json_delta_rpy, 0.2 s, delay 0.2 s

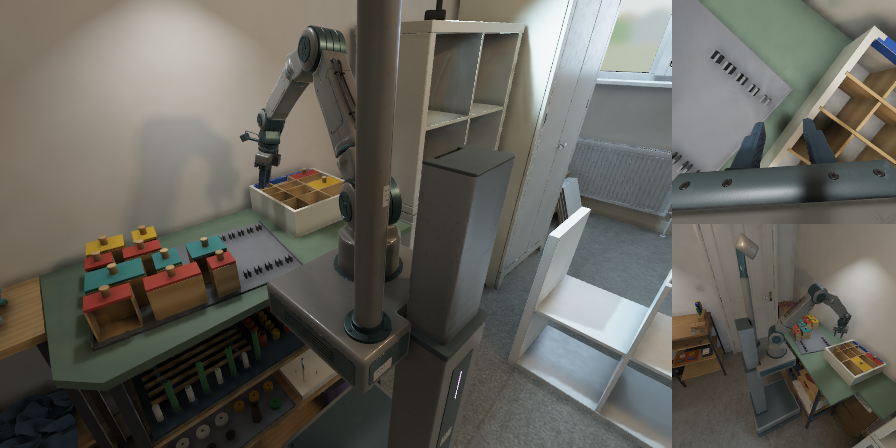R 627 -68 182, 18 13 -97, 62 -79 1, 42. Base. Camera -382 501 617, 65 -59 -48, -68 -74 -2

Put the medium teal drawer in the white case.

{"arm": {"position": {"x": -22.7, "y": 47.5, "z": 0.1}, "rotation": {"roll": -2.1, "pitch": 1.6, "yaw": 8.8}}}
